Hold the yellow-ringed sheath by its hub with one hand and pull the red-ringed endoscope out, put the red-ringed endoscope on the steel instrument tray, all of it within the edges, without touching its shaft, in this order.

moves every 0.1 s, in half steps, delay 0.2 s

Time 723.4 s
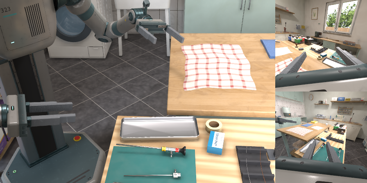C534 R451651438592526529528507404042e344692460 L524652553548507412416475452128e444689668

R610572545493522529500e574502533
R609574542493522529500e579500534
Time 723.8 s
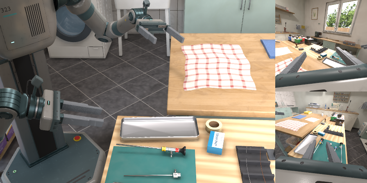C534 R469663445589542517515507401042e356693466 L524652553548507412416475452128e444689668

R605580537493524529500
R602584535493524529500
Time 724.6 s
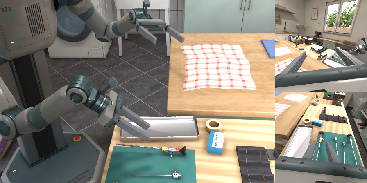C534 R502691456573568493490501401042e380687476 L524652553548507412416475452128e444689668

R510522499499504504500
hold
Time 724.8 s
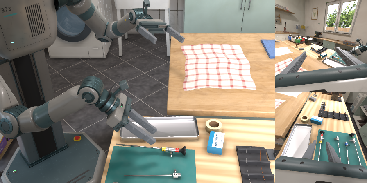C534 R504694456571570491488500401042e381686474 L524652553548507412416475452128e444689668

hold
hold
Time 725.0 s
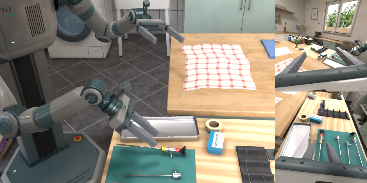C534 R505696456570571490487500401042e381684472 L524652553548507412416475452128e444689668

hold
hold
hold
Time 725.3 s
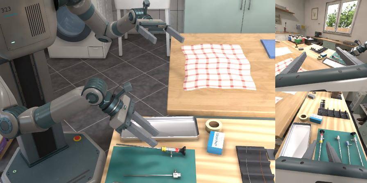C534 R505696456570571490486500401042e381684472 L524652553548507412416475452128e444689668

R496496499
hold
R496496499
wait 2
R506506499
R514514497
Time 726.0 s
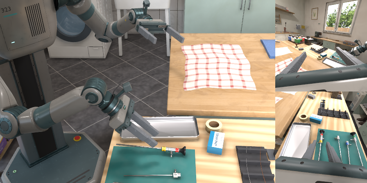C534 R505696456570571490486500401042e381684472 L524652553548507412416475452128e444689668

R529528496
R539538495
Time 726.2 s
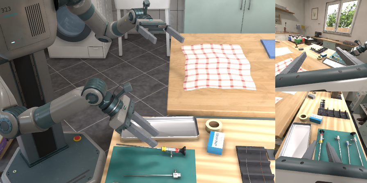C534 R506697456570571490486500401042e382684472 L524652553548507412416475452128e444689668

R542542495e522482500
R537536496499500497500e517480490
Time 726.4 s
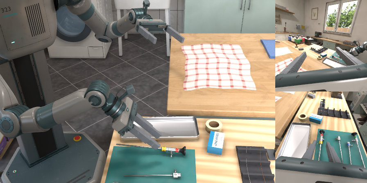C534 R509700455570571491486500401042e384683473 L524652553548507412416475452128e444689668

R525526495e511482488
R515516496
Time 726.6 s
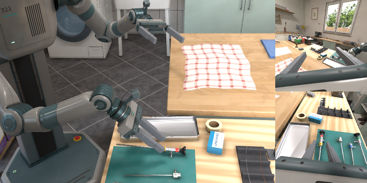C534 R512703455570571491487500401042e385682473 L524652553548507412416475452128e444689668

R507506497
hold
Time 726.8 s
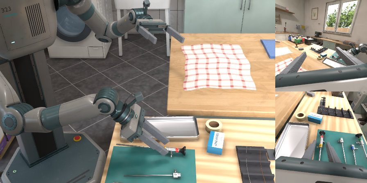C534 R515706455571570490486500401042e386680472 L524652553548507412416475452128e444689668

hold
R497498501500500500460
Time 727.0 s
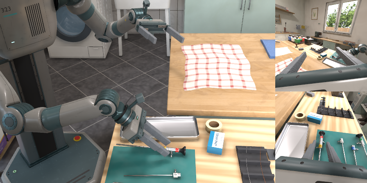C534 R515706455571570490486500401042e386680472 L524652553548507412416475452128e444689668

R497498501500500500460
R497498501500500500466
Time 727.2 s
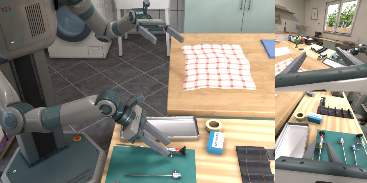C534 R515706455571570490487500401042e386680472 L524652553548507412416475452128e444689668

hold
L497498498500500500460
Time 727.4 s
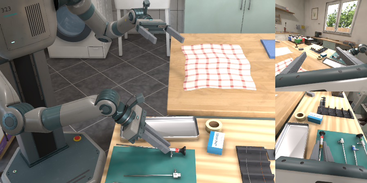C534 R515706455571570491487500401014e386680472 L524652553548507412416475452128e444689668

R497492501 L498498489504504498460
R497484501500496500500 L496500473507510497460
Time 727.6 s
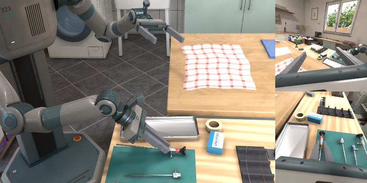C534 R515706455571570491487500401014e386680472 L524652553548507412416475452123e444689668

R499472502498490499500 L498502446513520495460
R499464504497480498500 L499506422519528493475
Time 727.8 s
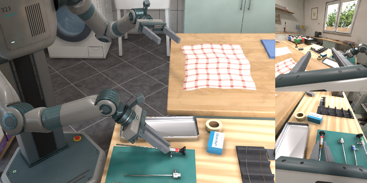C534 R515706455571570490487500401014e386680472 L524652552547508412415476453073e444689668

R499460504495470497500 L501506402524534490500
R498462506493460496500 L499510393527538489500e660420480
